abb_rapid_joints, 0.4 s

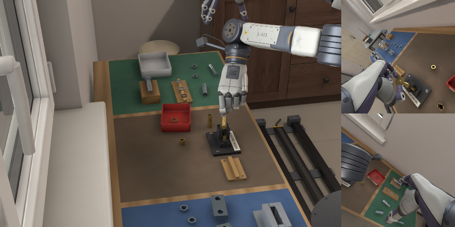R joints 106 37 -73 102 75 -97 61, 559 -132 293, 0 0 -100, 100 0 0, 96, tips 15 -12 123, 21 106 124, 4 106 125, -13 107 122, -28 104 102. L joints 108 13 -111 80 83 -101 131, 611 107 113, 1 0 -100, -37 -93 0, 13, tips 17 -27 107, 18 -65 108, 6 -45 64, -10 -43 57, -22 -41 52. Torso joints 574. Camera 910 1275 867, -10 -84 -53, -99 14 -3
T_ROB_R: MoveAbsJ [106.0,37.3,-72.8,101.9,74.5,-97.2,61.1], vmax, fine, tool0;
T_ROB_R: g_MoveTo 96.0;
T_ROB_R: Set_thumb [14.9,-12.0,123.1];
T_ROB_R: Set_index [21.1,105.6,124.2];
T_ROB_R: Set_middle [3.9,106.3,125.3];
T_ROB_R: Set_ring [-12.6,106.7,121.6];
T_ROB_R: Set_little [-28.1,104.4,102.2];
T_ROB_L: MoveAbsJ [108.3,12.7,-111.5,80.0,82.7,-101.1,130.5], vmax, fine, tool0;
T_ROB_L: g_MoveTo 12.7;
T_ROB_L: Set_thumb [17.3,-27.2,106.8];
T_ROB_L: Set_index [17.6,-65.1,108.0];
T_ROB_L: Set_middle [6.4,-44.7,64.2];
T_ROB_L: Set_ring [-9.6,-42.7,57.2];
T_ROB_L: Set_little [-21.8,-41.3,52.5];
Set_torso [573.7];

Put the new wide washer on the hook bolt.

T_ROB_R: MoveAbsJ [105.9,37.4,-72.9,101.9,74.4,-97.1,61.1], vmax, fine, tool0;
T_ROB_L: MoveAbsJ [107.8,15.7,-113.1,87.9,77.2,-95.4,140.7], vmax, fine, tool0;
T_ROB_L: g_MoveTo 0.0;
T_ROB_L: Set_thumb [17.0,-28.9,104.8];
T_ROB_L: Set_index [18.5,-59.7,106.6];
T_ROB_L: Set_middle [6.4,-44.8,64.3];
T_ROB_L: Set_ring [-9.7,-42.8,57.1];
T_ROB_L: Set_little [-21.2,-40.5,52.2];
